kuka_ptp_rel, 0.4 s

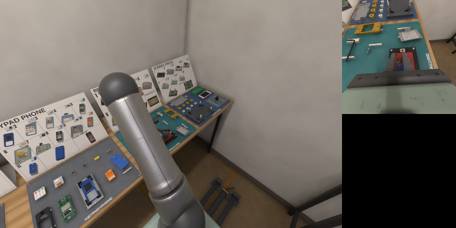R joints 4 40 -11 125 -89 46 -19, 433 -277 44, 0 -82 -58, -100 0 0, 18. Torso joints 511. Base. Camera -6 92 706, 54 -51 -67, -69 -72 0

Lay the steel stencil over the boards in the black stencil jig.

PTP_REL {A1 0.04, A2 -2.75, A3 -0.12, A4 0.49, A5 1.57, A6 0.28, A7 -3.06}
